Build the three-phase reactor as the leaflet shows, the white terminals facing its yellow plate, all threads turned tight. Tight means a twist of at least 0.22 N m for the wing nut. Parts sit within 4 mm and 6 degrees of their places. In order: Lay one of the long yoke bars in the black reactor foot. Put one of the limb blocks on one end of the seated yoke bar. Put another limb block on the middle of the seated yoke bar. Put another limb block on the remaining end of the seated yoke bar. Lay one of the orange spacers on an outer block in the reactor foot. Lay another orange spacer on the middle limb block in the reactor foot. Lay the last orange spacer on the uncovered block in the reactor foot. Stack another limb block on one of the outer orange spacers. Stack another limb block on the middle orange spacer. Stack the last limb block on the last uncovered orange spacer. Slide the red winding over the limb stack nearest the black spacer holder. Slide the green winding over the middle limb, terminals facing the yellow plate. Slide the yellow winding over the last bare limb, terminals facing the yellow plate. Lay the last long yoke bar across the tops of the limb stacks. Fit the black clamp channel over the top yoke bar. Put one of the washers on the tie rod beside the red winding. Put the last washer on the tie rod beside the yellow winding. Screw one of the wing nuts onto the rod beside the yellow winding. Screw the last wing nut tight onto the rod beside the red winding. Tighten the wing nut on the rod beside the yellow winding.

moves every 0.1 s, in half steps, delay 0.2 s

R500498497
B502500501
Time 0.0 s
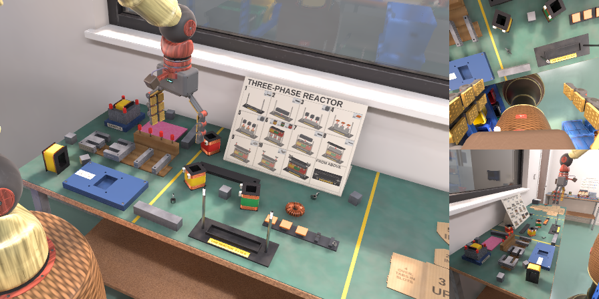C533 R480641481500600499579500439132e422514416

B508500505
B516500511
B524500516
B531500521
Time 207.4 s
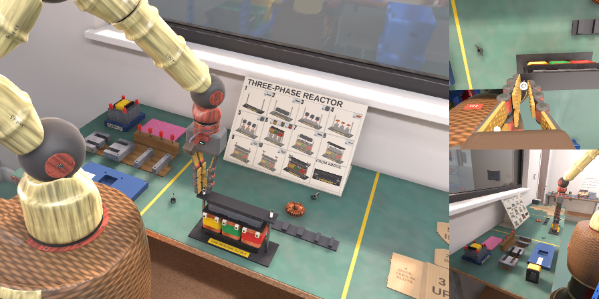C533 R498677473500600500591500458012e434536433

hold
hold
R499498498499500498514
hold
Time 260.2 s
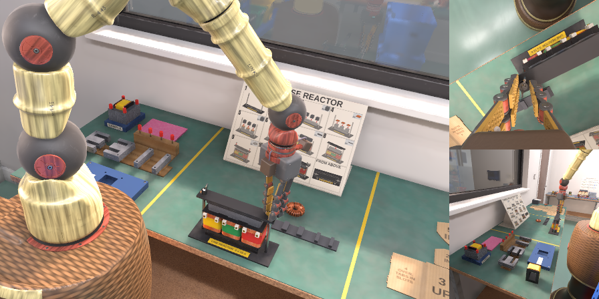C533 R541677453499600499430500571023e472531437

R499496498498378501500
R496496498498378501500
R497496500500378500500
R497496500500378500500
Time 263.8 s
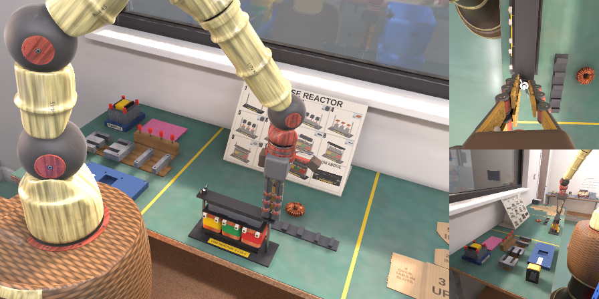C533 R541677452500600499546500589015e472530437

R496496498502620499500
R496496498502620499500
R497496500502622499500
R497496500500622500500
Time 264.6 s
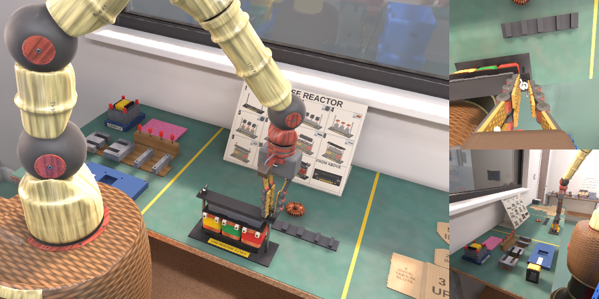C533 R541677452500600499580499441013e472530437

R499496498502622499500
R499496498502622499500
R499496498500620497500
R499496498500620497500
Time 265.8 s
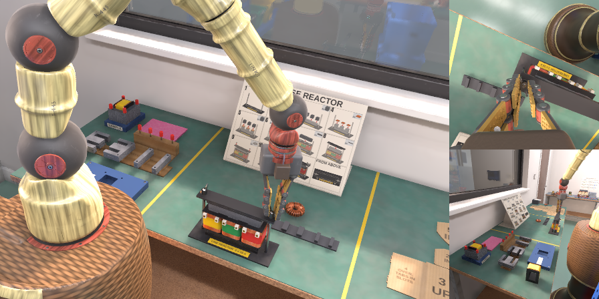C533 R541677453499600499400499510013e473530437

R498496497499612498500
R498496497499572498500
R498496497499530498500
hold
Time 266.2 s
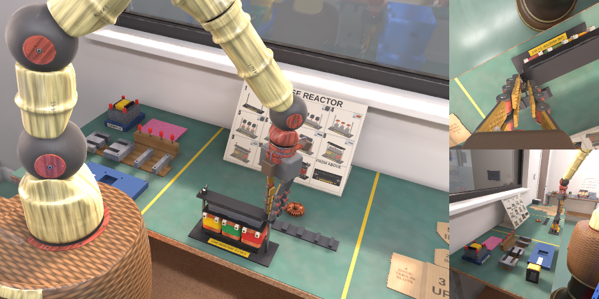C533 R541677452499600500442500581013e473530437

hold
R498496497499504498534
R498496497499500498500
R498496497499458498500
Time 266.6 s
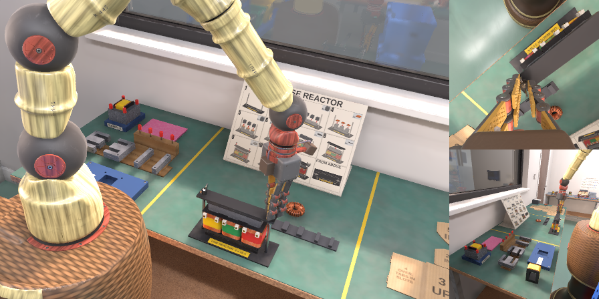C533 R541677452499600500453500588013e473530437

R498496497499410498500
R496496498498384501500
R497496500498378501500
R497496500498378501500
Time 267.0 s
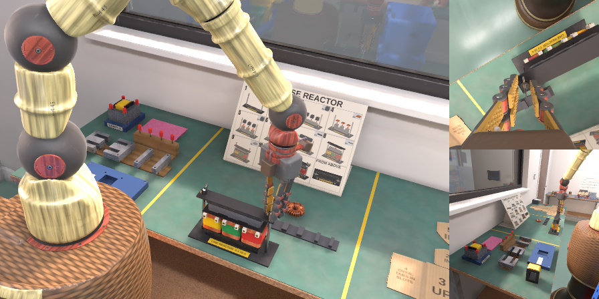C533 R541677452500600500430500571025e472530437

R497498500500378500500
R496498498500378500500
R496496498500378500500
R497496500498378501500
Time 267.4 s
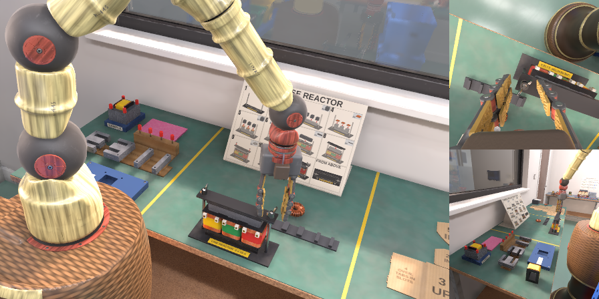C533 R541677452499600499400499492047e472530437

R497496500498378501500
R497498500498378501500
R499496498500378500500
R499496498500378500500
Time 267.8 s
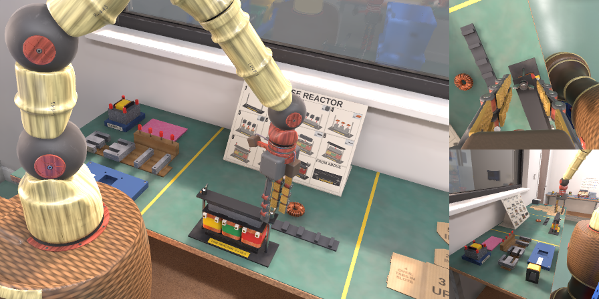C533 R541677452500600498443498418047e472530438

R497496500500378500500
R497498500498378501500
R497496500498378501500
R497496500498378501500
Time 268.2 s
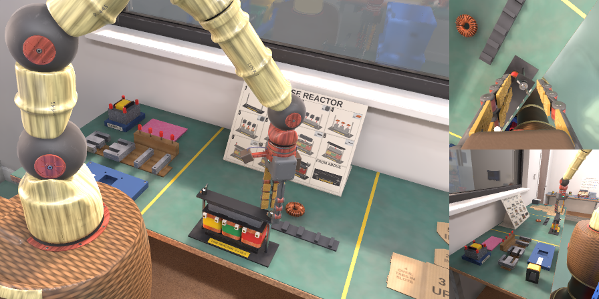C533 R541677452500600499527499404047e472530437

R496496498500378500500
R496498498500378500500
R499496498498378501500
R499496498498378501500
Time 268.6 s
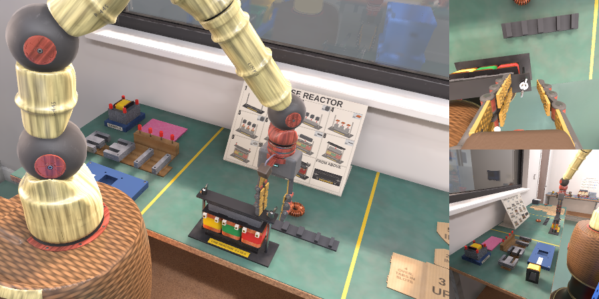C533 R541677452500600499592499460047e472530437

R497496500500376500500
R497498500500378500500
R497496500500378500500
R497496500498378501500
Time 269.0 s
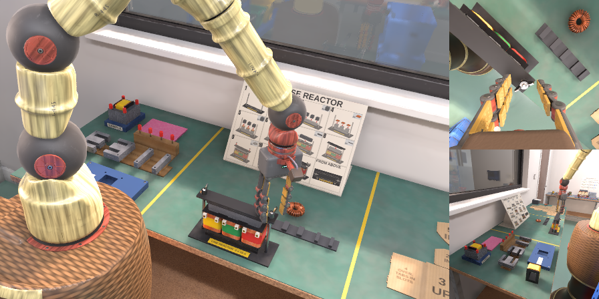C533 R541677452500600499589500546047e472530437

R497496500500386500500
R497496500500426500500
hold
R497496500500496500500
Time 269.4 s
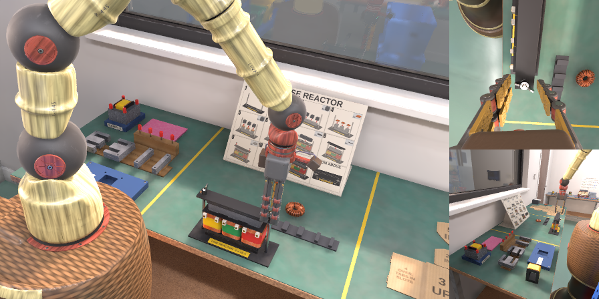C533 R541677452500600499523501597047e473530437

hold
R499498498500500500460
R499498498500494500460
R497496500500490500460
R497496500500486500500
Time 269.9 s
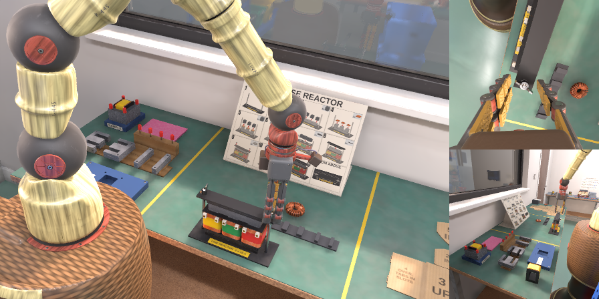C533 R541677452500600499510501599047e473530437

R496496498500490500500
R496496498500506500460
R497496500502532499461
R499498498500570497500
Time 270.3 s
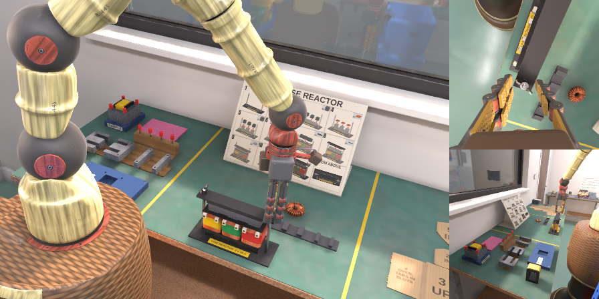C533 R541677452499600499502501600039e473530437

R501496502500602497500
R500496500500618500500
R496496498500622500500
R496496498502622499500
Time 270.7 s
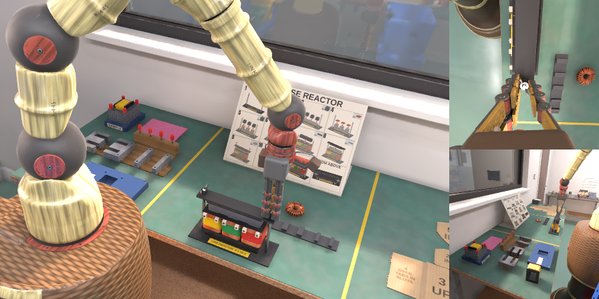C533 R541677452500600499545500589014e473530437

R496496498502620499500
R496496498500620500500
R496496498500620500500
R496496498502622499500
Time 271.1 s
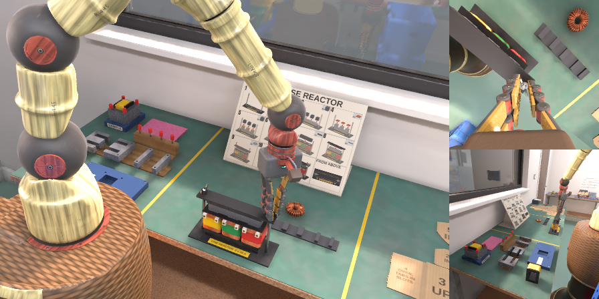C533 R541677452500600499597500523013e472530437

R497496500502622499500
R497496500502620499500
R499496498500620500500
R499496498500620500500
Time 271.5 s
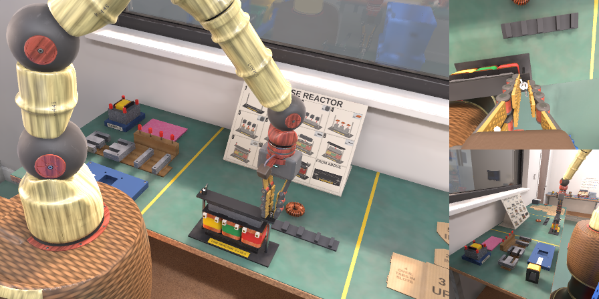C533 R541677452500600499580499440013e472530437

R499496498500620497500
R499496498500620497500
R499496498500622497500
R499496498502622499500
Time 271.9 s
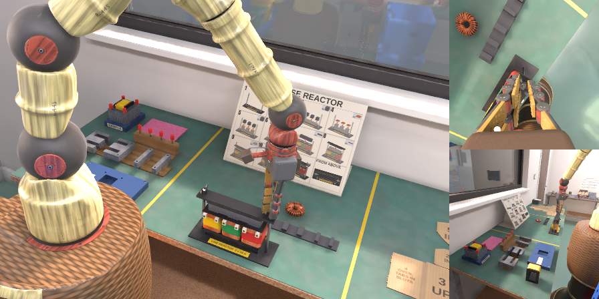C533 R541677452499600499507499400013e473530438

R499496498502620499500
R499496498500620497500
R498496497500622497500
R498496497500622497500
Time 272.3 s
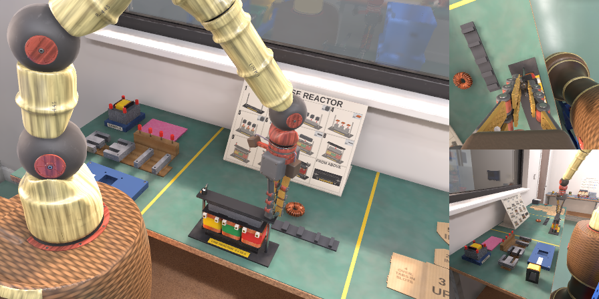C533 R541677452499600499428498430013e473530438

R498496497500620497500
R498496497500620497500
R498496497500620497500
R498496497499622498500
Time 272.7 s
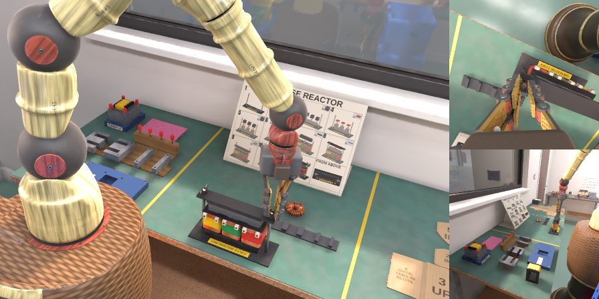C533 R541677452499600499401499510013e473530437

R498496497499614498500
R498496497499572498500
R498496497499528498500
hold
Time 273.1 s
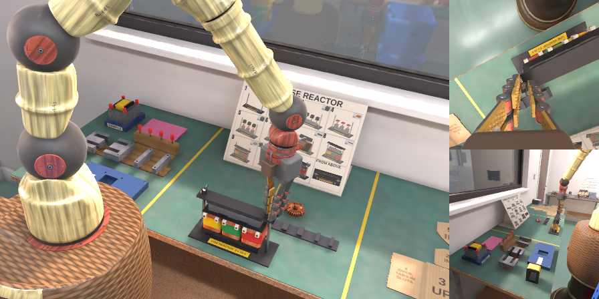C533 R541677452499600500442500581013e473530437

hold
R498496497499506498534
R498496497499502498500
R498496497499458498500
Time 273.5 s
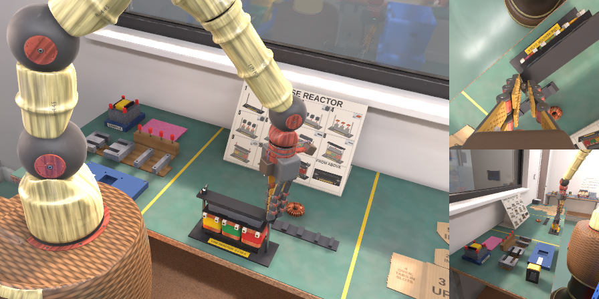C533 R541677452499600500453500588013e473530437

R498496497497408500500
R498496497498382501500
R497496500498376501500
R497498500500378500500
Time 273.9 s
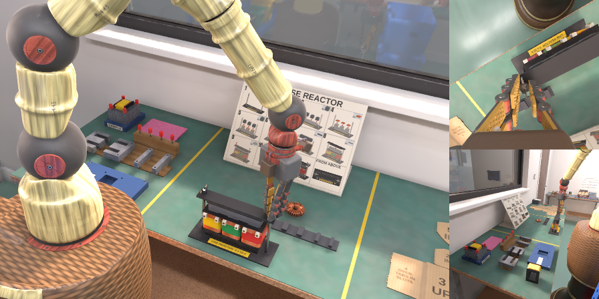C533 R541677452500600499430500572019e473530437

R497496500500378500500
R497496500500378500500
R497496500500378500500
R496498498498378501500
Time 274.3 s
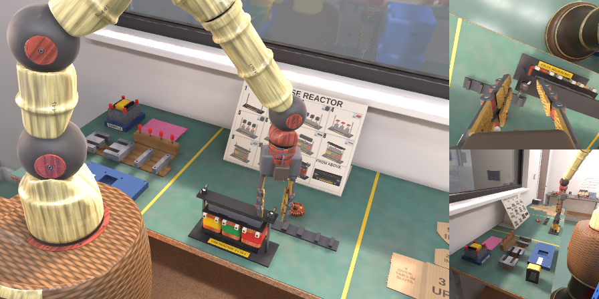C533 R541677452499600499400499492047e473530437

R498496497498378501500
R499496498500378500500
R497496500500378500500
R497498500498378501500
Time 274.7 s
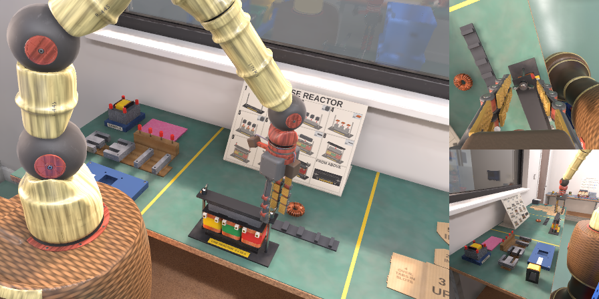C533 R541677452500600498443498418047e473530438

R497496500498378501500
R497496500500378500500
R497496500500378500500
R497496500498378501500
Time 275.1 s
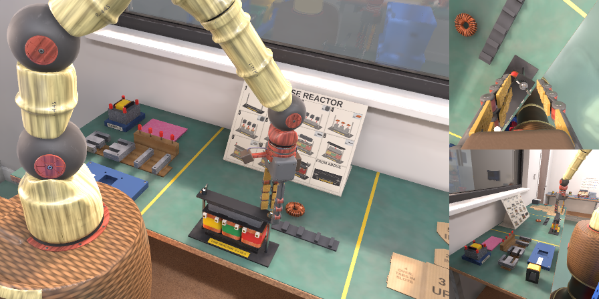C533 R541677452500600498527499404047e473530438

R499496498498378501500
R499498498500378500500
R497498500500378500500
R496496498500378500500
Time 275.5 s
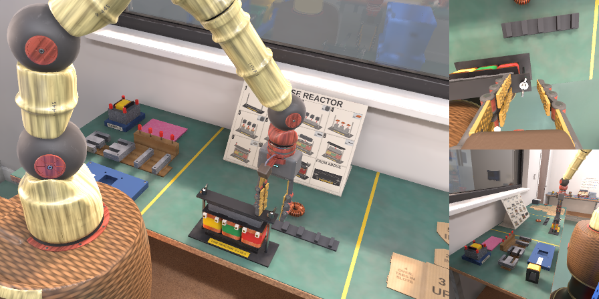C533 R541677452500600499592500460047e473530438

R497496500498378501500
R497496500498378501500
R497498500500378500500
R496496498500378500500
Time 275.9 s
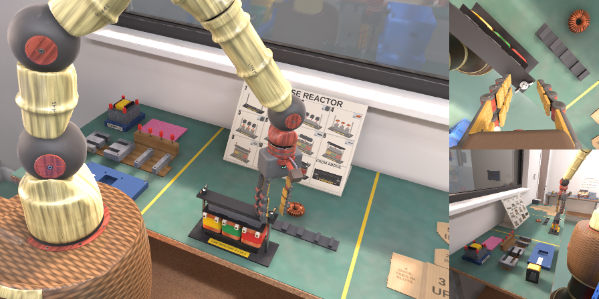C533 R541677452500600499589500545047e473530437

R496496498500386500500
R497496500500426500500
hold
R497498500500496500500
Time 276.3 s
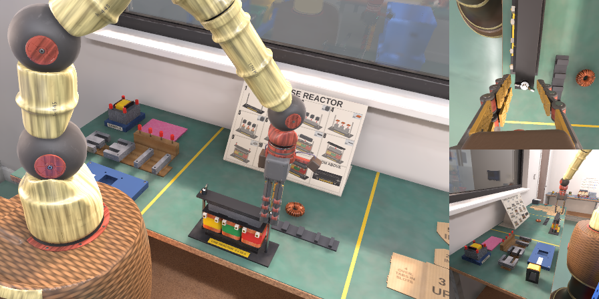C533 R541677452500600499524501597047e473529437

hold
R497496500500500500460
R499496498500496500460
R499496498500490500460
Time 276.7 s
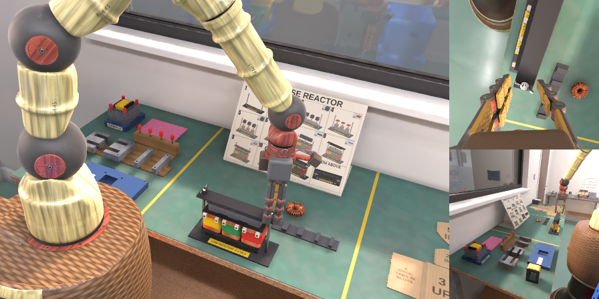C533 R541677452500600499511501599047e473530437

R499498498500486500500
R497498500500488500500
R497496500500506500500
R497496500500532500460
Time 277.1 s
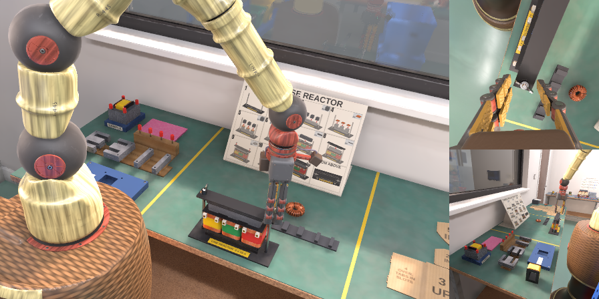C533 R541677452500600499504501600047e473530437

R497496500502570499462
R499498498500602497500
R501496502500618497500
R500496500502620499500
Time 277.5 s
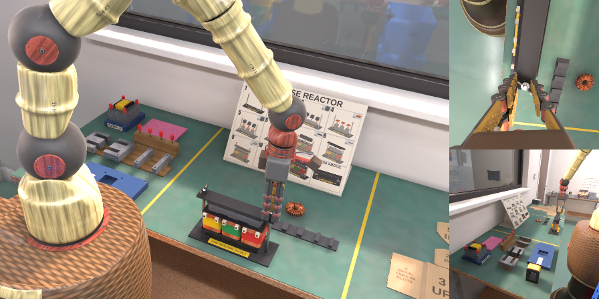C533 R541677452500600500536501593021e473530437

R498496497502622499500
R498496497500622500500
R499496498500620500500
R499496498502620499500
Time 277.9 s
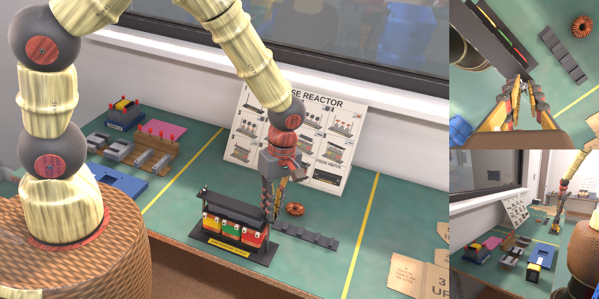C533 R541677452500600499594500533014e473530437

R499496498502620499500
R499496498500620497500
R499496498499622498500
R499496498502622499500
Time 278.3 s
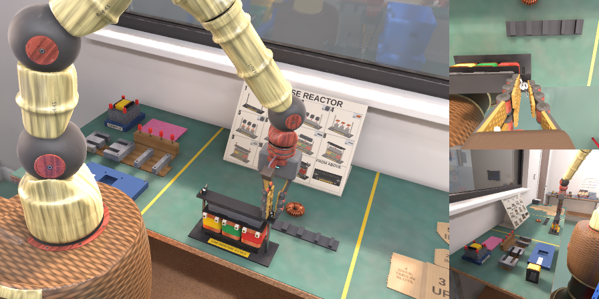C533 R541677452500600499586500450013e473530437

R499496498502620499500
R499496498500620497500
R499496498500620497500
R499496498500620497500
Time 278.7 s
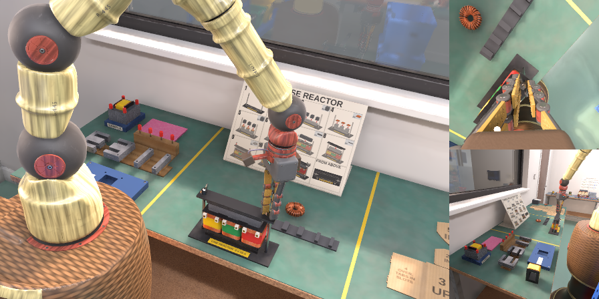C533 R541677452499600499517499401013e473530438

R500496497502620499500
R500496497502620499500
R500496497500622497500
R500496497500622497500
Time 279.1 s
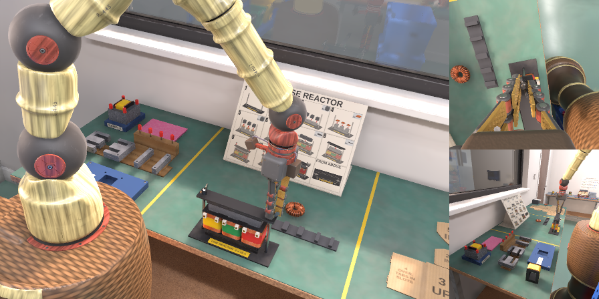C533 R541677452499600499436498423013e473530438

R500496497500620497500
R500496497500620497500
R499496496499622498500
R499496496499622498500
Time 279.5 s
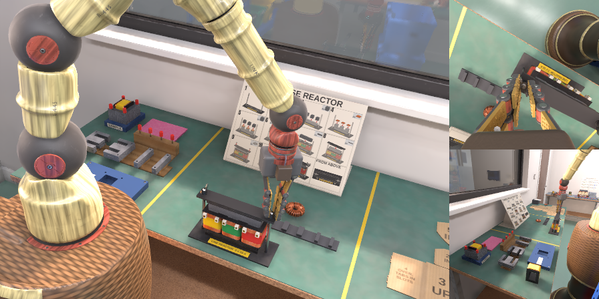C533 R541677452499600500400499499013e474530437

R499496496498620497500
R498496497498612497500
R498496497499574498500
hold
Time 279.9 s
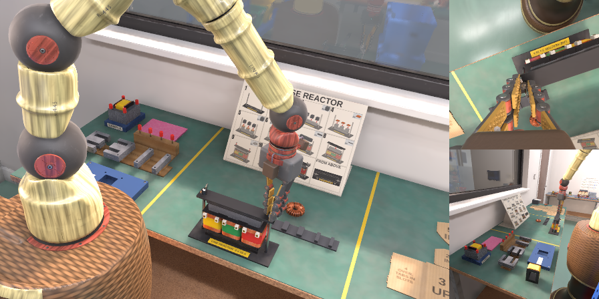C533 R541678452499600500434500575013e474530437

hold
R498496497499500498500
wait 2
R498496497499506498534
R498496497499502498500
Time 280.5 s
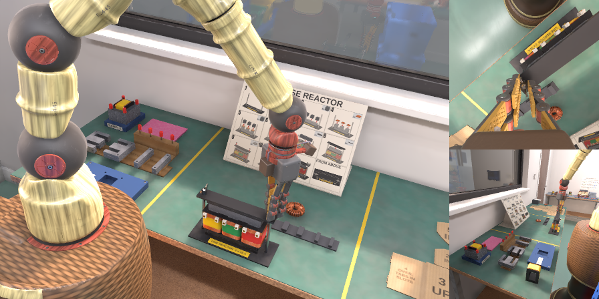C533 R541678452499600500453500588013e473530437

R498496497499458498500
R498496497497408500500
R499496498498382501500
R498496501498378501500
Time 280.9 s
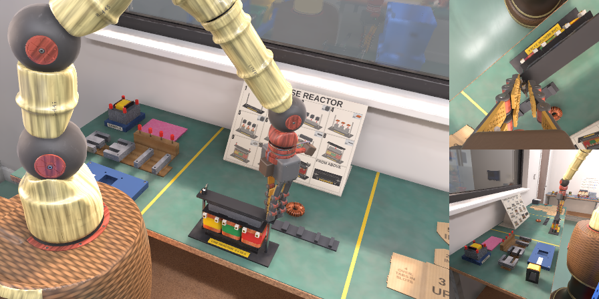C533 R541678452500600500446500584017e473530437

R497496500500378500500
R497496500500378500500
R496496498500378500500
R499496498498378501500
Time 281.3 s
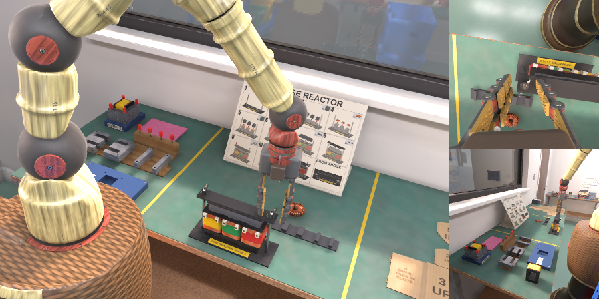C533 R541677452499600499401500513048e473530438

R499496498498378501500
R497498500500378500500
R496498498500378500500
R496496498498378501500
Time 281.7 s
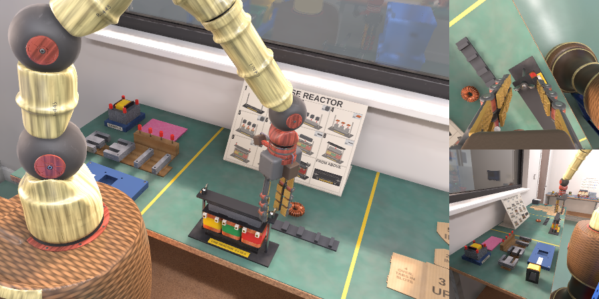C533 R541677452500600498427499432047e473530438

R497496500498378501500
R497498500498378501500
R497498500500378500500
R497496500500378500500
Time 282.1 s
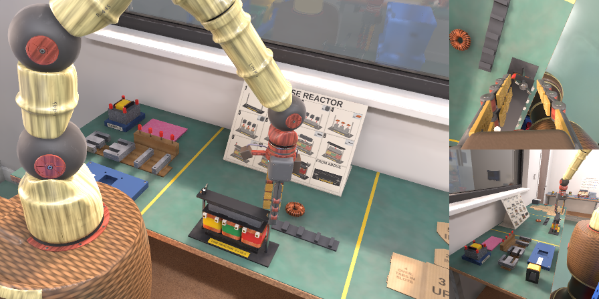C533 R541677452500600498506498400047e473530438

R499496498498378501500
R499496498498378501500
R497498500500378500500
R496498498500378500500
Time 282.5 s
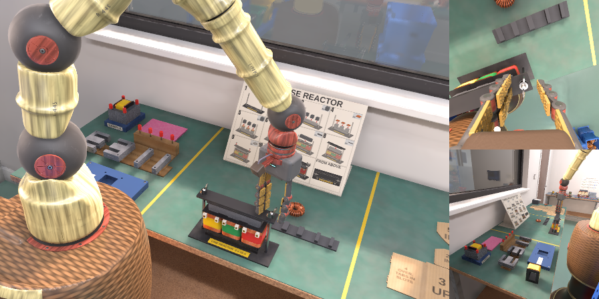C533 R541677452500600499581499441047e473530438

R496496498498378501500
R497496500498378501500
R497496500500378500500
R497498500500378500500
